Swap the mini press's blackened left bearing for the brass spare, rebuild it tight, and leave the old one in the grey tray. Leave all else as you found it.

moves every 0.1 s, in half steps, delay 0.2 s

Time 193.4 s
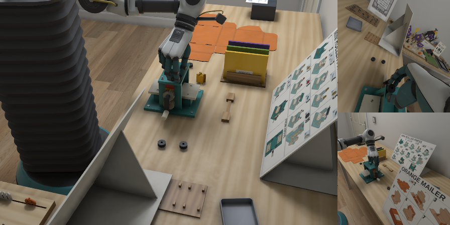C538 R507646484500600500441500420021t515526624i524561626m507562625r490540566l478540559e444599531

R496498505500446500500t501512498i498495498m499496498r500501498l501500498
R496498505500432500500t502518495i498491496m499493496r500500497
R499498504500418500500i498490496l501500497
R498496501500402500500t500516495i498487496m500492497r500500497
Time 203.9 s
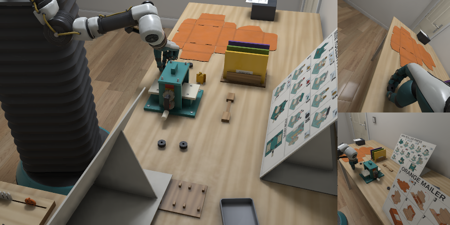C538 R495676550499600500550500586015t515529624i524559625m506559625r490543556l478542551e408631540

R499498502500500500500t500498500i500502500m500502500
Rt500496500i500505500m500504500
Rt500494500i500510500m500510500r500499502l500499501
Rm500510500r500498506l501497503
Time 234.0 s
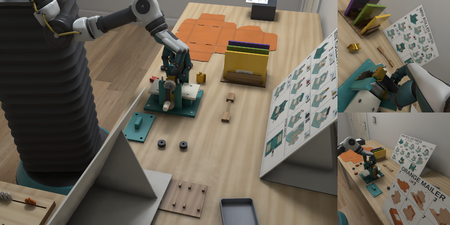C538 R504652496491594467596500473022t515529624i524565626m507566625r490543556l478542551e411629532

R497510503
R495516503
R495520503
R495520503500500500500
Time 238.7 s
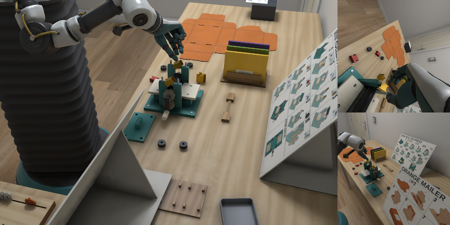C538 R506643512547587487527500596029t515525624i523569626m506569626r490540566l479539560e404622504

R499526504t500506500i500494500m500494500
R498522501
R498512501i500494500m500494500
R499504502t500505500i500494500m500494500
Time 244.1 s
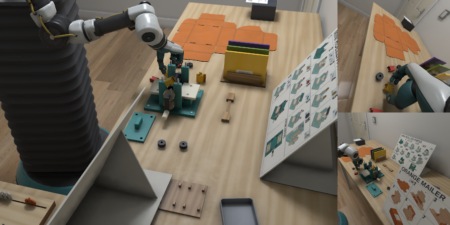C538 R499669538501600499571500570030t515524624i524569626m506569625r490541566l479539560e407631532

R495408444489482488500
R495410438489480486500
R494428427489478482500
R494452413485474479500
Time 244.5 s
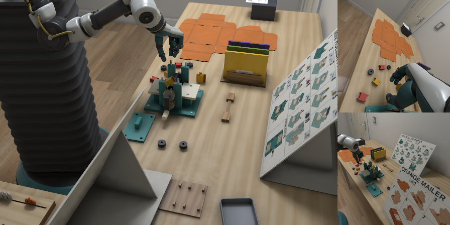C538 R499649527510599492562500578030t515524624i524569626m506569625r490540566l479539560e409627519

R494472400484470475500
R493486396487470473500
R494494400489472474500
R494498407489472474500
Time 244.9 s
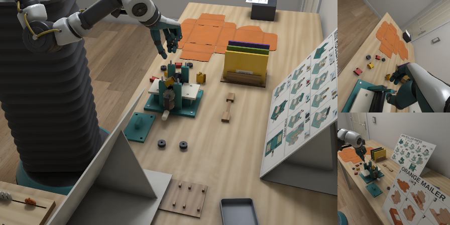C538 R499640506528595485545500589030t515524624i524569626m506569625r490540566l479539560e401618495

R494504427492478479500
R496512457495488488500
R499514481498494493500
hold
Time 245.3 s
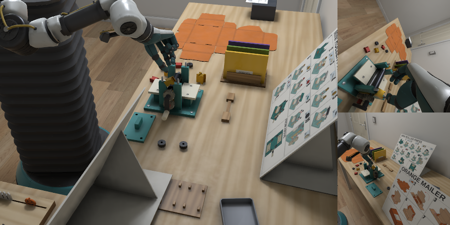C538 R499641488546588486529500596030t515524624i524569626m506569625r490540566l479539560e394609483

R499498502500500500500
hold
hold
R499516502498500499500
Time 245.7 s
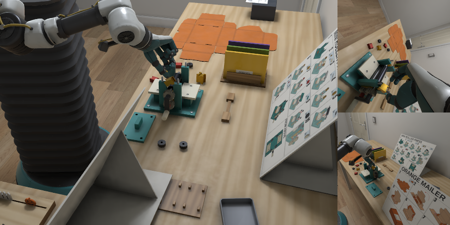C538 R499642487548587486527500596030t515524624i524569626m506569625r490540566l479539560e394608482

R499532502499500498500t500505500i500494500m500495500
R499532504
R498524501i500494500m500495500
R497514503t500504500i500494500m500495500
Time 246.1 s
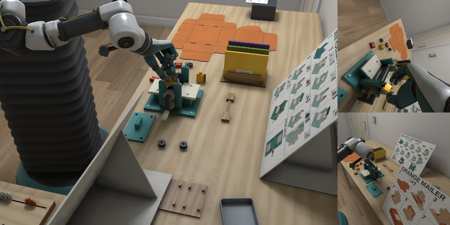C538 R499647487549586486527500596025t515526624i524566626m506567625r490540566l479539560e394610484

Rt500504500i500494500m500495500
R499496502t500501500i500496500m500495500
Rt501502499i500497499m500499499
Rt501508498i499495498m500497498r500500499l500500499
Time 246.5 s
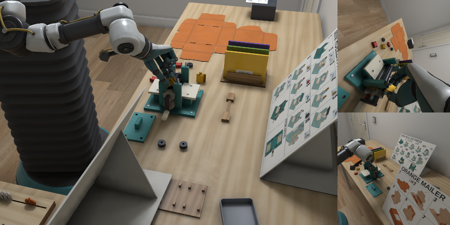C538 R499650487549586486527500596017t515529625i524561626m507561626r490540566l479539560e394612485

Rt501514496i499493497m499495497r500500497l501500497
Rt501515496i498492497m499493497
Ri498491497r500500497
Rr500500497l501500498
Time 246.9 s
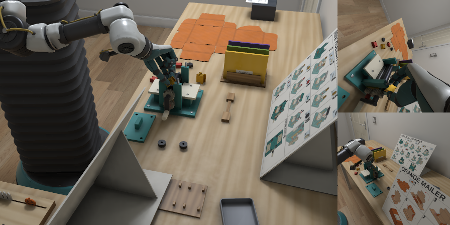C538 R499650487549586486527500596015t515531624i524560626m506561625r490540563l479539557e394612485

R500496500l500500498
Rr500500497l500500498
Ri499491497r500500497l500500498
hold
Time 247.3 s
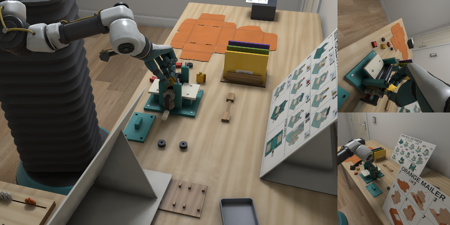C538 R499650487549586486527500596015t515531624i523560626m506560625r490540560l479539555e394612485

Rr500501498l500501498
R498490501
R498478501
R500460500498502499500t500513496r499501499l500501499
R500442500499504502500
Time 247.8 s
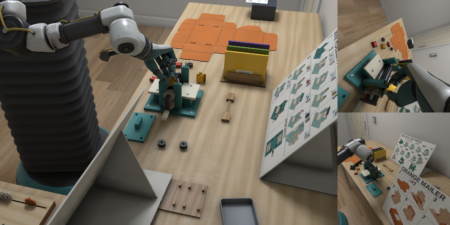C538 R499649487549586486527500596015t515531624i524560626m506560625r491541558l479540552e394611484

R502444492503514505500
R507462477505532512500t501514496r500501499l500501499
R511484464508546517500
R512504458511554520500
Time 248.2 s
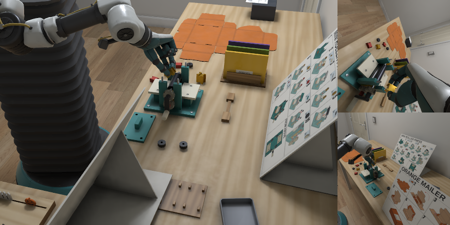C538 R499639484545588483535500594015t514531624i524560625m506560625r490541557l478541552e395607482

R513516454515560519500
R512520451517562520500
R513520450518560516500
R511520449519560514500
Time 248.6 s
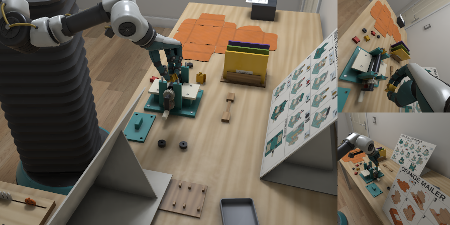C538 R501641474523595478570500571014t514531624i524560625m506560625r490542556l478542551e400609485

R509530448520560510500
R509548448521560508500
R507570454519554506500
R507590462516544503500
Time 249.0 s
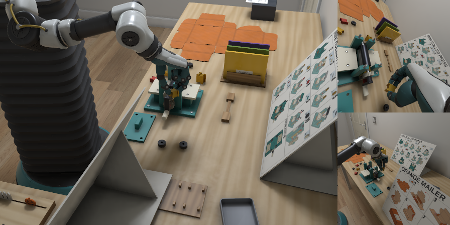C538 R503648463505599488594500533014t514531624i524560625m506560625r490542556l478542551e406609489

R504594472512534501500
R501582482508524500500
R498562491504514499500
R498538499
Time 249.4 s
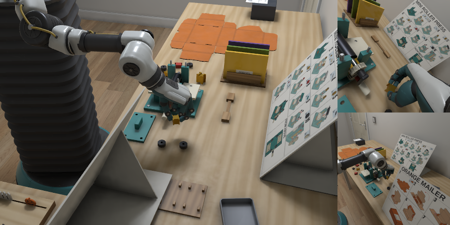C538 R505667455500600500600500503014t514531624i524560625m506560625r490542556l478542551e413610494

R498516501
hold
R497500503498500499500
hold
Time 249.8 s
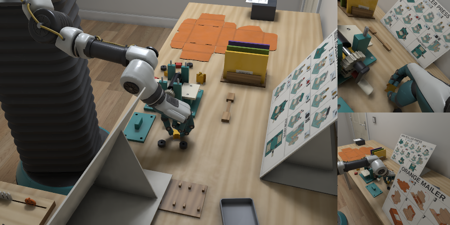C538 R505675454500600501600500499014t514531624i524560625m506561625r490542556l478542551e416610496

hold
Rt501507498i499496499m500497499
R497498503t500501500i500500501m500499500
Rt500498500i500502500m500502500
Rt500496500i500504500m500504500
Rt501494500i500509499m500508500r500499502l500499501
Rr500497503l500500503
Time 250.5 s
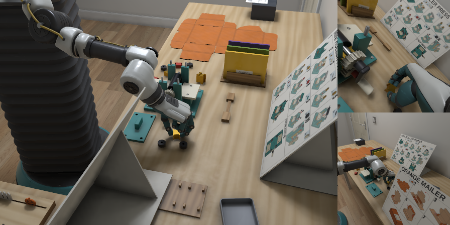C538 R505675454500600501600500499017t513529624i524561626m506562626r490542556l478542551e416610496

Rt501498500i500505500m500504500r500499506l500499503
Ri500501500r500499504l501498506
Rr500500503
R497494503r500500502l500500503
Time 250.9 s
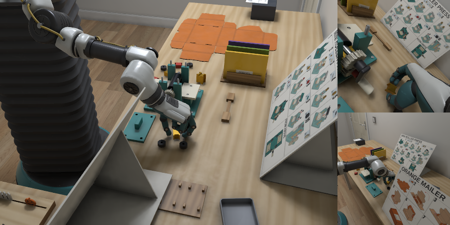C538 R505675454500600501600500499030t514524624i524569625m506569626r490540561l478541554e416610496

R497492503r500500502l500500502
R498492501r500500502
R498486501t501496500i500504500m500504500r500500502
R497472503r500500502
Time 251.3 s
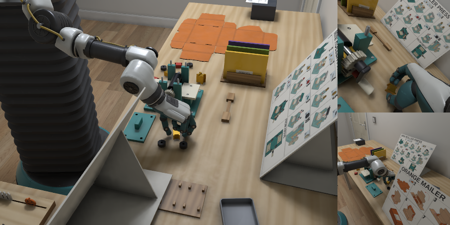C538 R505675454500600501600500499030t514524624i524569625m506569625r490540564l478540558e415610496

R497448510498502499500
R497416518496504499500t500499500l501500501
R496398534492506500500
R495398555487508502500
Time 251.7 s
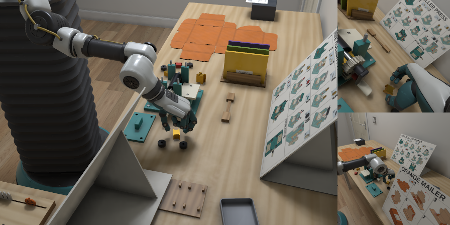C538 R505667455500600500600500498037t515521624i524573625m506573625r490540566l478539559e410612493

R494410577482512503500
R497426595480516503500
R498444601478518504500
R498458601477518506500
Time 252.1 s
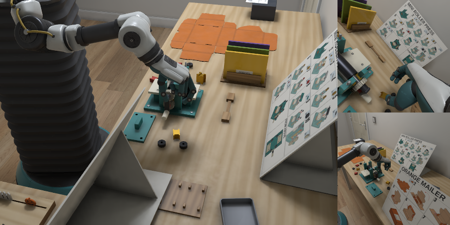C538 R504649465500600490600500492038t515521624i524573625m506573626r490540566l479539560e405615495

R499484598477518506500
R498518593477516506500
R498538572484512506500
R498540541491506504500
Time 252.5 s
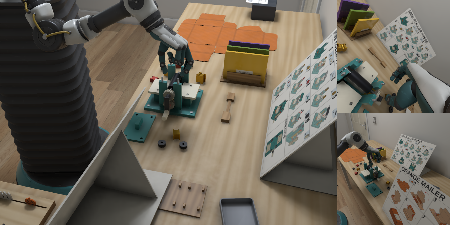C538 R503641488494596473597499477038t515521624i524573625m506573626r490540566l479539560e411627523

R498528514
R497514503
hold
R499496504
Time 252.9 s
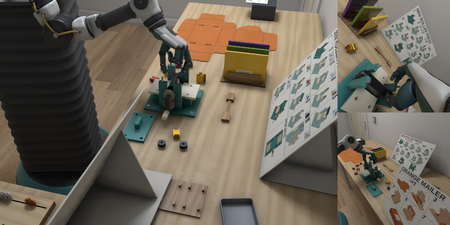C538 R503649495491594467596500473038t515521624i524573625m506573626r490540566l479539560e411629530

hold
hold
R499510502
R498524501
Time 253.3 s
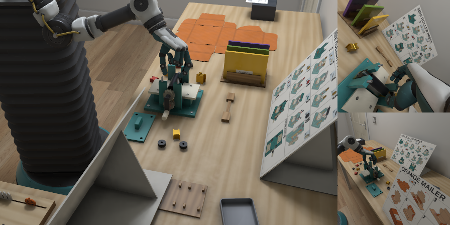C538 R503649495491594468596500473038t515521624i524573625m506573626r490540566l479539560e411629531

R497538503
R497544503t500505500i500495500m500495500
R498534501
R499520502t500505500i500495500m500495500
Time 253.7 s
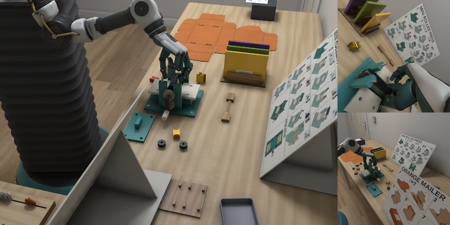C538 R503656495491594468596500473037t515521624i524573625m506573625r490540566l479539560e409630531

R499506502t500504500i500495500m500495500
Rt500503500i500495500m500495500
Rt500499500i500495500m500497500
Rt500507498i499497499m500496498r500500499l500500499
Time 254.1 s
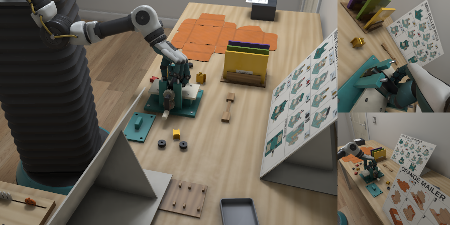C538 R503660495491594468596500473026t515526624i524567626m506567626r490540566l479539560e408630532

Rt501516496i499494498m500493497r500500497l500500497
Rt502524492i498491496m500490495
Rt502522493i499490497r500500497l501500497
R499486502t502522493i499489497m499489496r500500497l501500498
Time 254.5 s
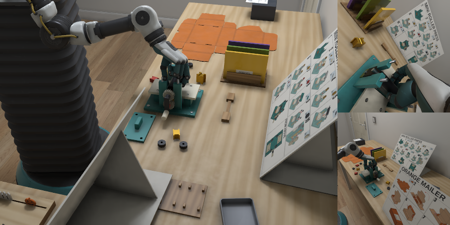C538 R503660495491594468596500473023t515528624i524565625m506565625r490540564l479540557e408630532

R499476502l501500498
R499462502r500500497l500500498
R499454504
R499450504r500501497l500500498
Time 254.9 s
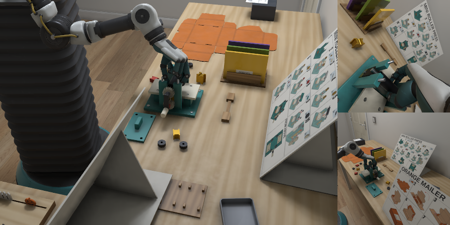C538 R503657495491594468596500473022t516528624i524565625m506565625r490540561l479540555e408630531

R497448503
R498442501l500501498
R502438501
R506444500r499501499
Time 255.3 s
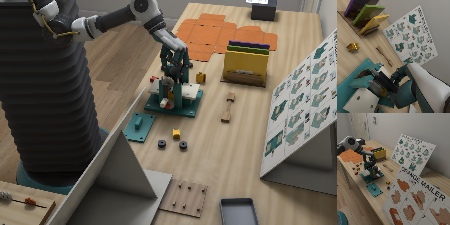C538 R503649495491594468596500473022t516528624i524565625m506565625r491540558l479540553e410629531

R515456498
R531472494r500501499l500501499
R545486490
R543502489
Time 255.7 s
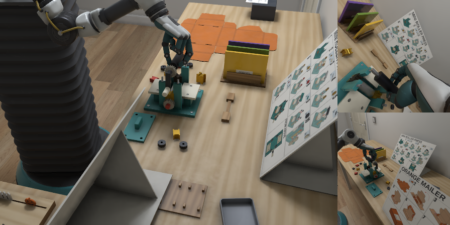C538 R507639494491594467596500473022t516528624i524565625m506565625r490541557l478541552e417625530

R533514493t501522493r499501499
R520530497
R506544502
R499556504
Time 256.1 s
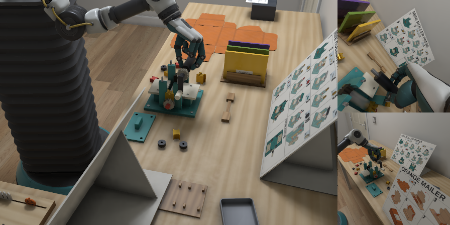C538 R515642492490594468596501473022t516528624i524565625m506565625r490542556l478542551e422622530

R497558503
R499552502
R499544502
R498530501
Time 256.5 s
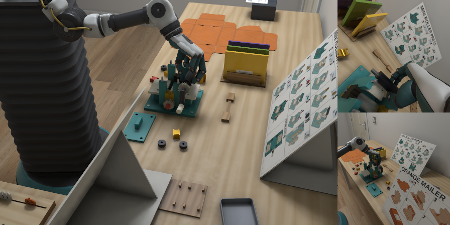C538 R515656492491594468596500473022t516528624i524565625m506565625r489542556l478542551e420623531

R497514503
R497502503
hold
hold
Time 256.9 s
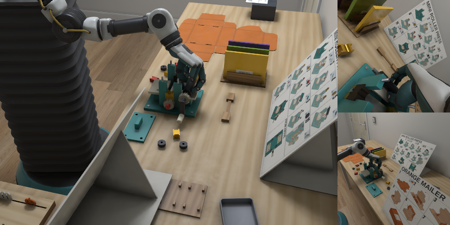C538 R515662492491594468596500473022t515528624i524565625m506565625r489542556l478542551e419624531

hold
R498498501t500511497i499494498m500494498
R498496501t501500500i500500501m500499500
Rt500498500i500502500m500502500
Rt500496500i500504500m500504500
Rt500494500i500507499m500508499r500499502l500499501
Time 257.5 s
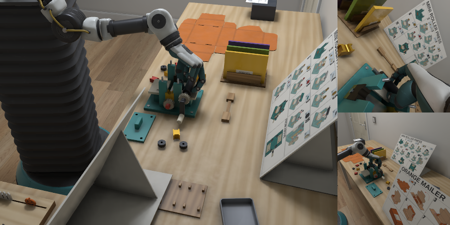C538 R515662492491594468596500473024t516527624i524566626m506565626r489542556l478542551e419624531

Rr501497503l500499504
Rt500497500m500504500r500499506l500499503
Ri500501500r500499504l501499505
Rm500499500r500500503
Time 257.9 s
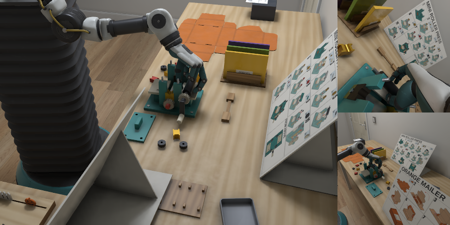C538 R515662492491594468596500473037t516521624i524573625m506573625r490540558l478541553e419624531

R499494502r500500502l500500503
Rr500500502l500500502
R498494501r500500502
R498488501r500500502
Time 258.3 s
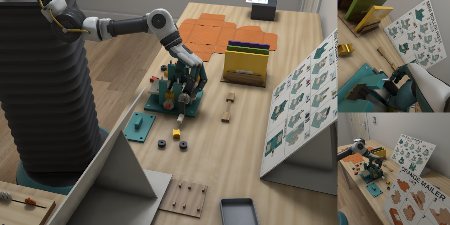C538 R515661492491594468596500473038t516521624i524573625m506573625r490540563l478540558e419624531

R498476501r500500502l501500501
R497456503500496500500t500502500i499499500m500499500l501499501
R496434507500492500500t500509499i499496500m500496499r500501499l501500499
R494432513498476501500t500503500i500499500m500499500r500500501l500499500
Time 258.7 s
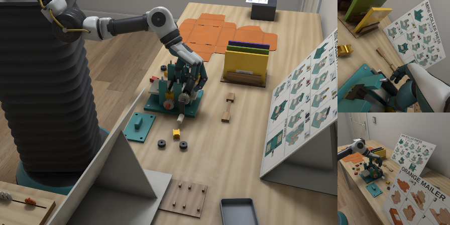C538 R515658492491594467596500474038t516521624i524573625m506573625r490540565l479540559e419624530

R489448524496456501500t500510498i500495499m500495499r500500499l500500499
R483464528494442500500t500501500i500498500m500499500r500500501l500500501
R481468530492436500500t500509498i499494499m500495499r500501498l500501499
R483468530492434498500t500500501i500500501m500499500r500500501l500500501
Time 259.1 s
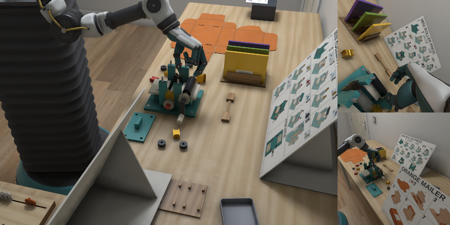C538 R514646495499593464600500497026t516528623i524569625m506569625r490540565l479539559e416625528

R483472530494434498500t499495501i500501501m500501501
R483478528494434498500
R483486528495434496500
R481494528497436497500
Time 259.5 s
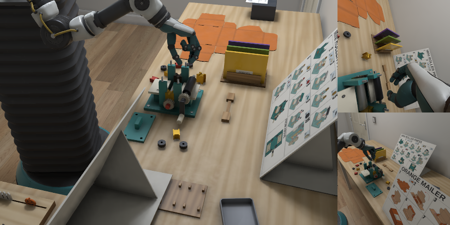C538 R511640501519591462589500545025t515528624i523568626m506568625r490540566l479539559e410626519

R482496526497436495500
R484500527497436495500
R484504527498436493500
R488510521500446494500
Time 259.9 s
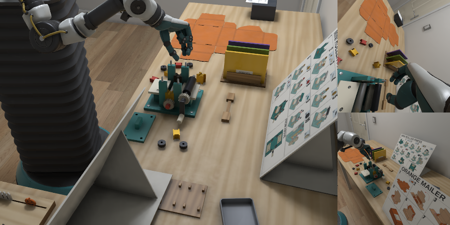C538 R509639507538588472558501581029t515525624i523569626m506569625r490540566l478539560e406624509

R492518512501466498500
R496516507500484500500
R499506504500494500500
hold
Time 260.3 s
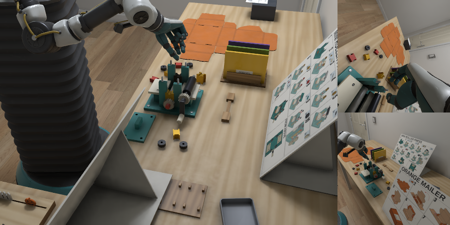C538 R507642511547587485530500595029t515525624i523569626m506569625r490540566l478539560e405622505

R498496501
hold
R498506501
R498520501
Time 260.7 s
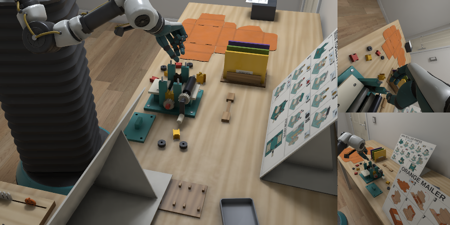C538 R507643511548587486527500596029t515525624i523569626m506569625r490540566l478539560e405622504

R498536501
R497550503
R497558503
R499558502
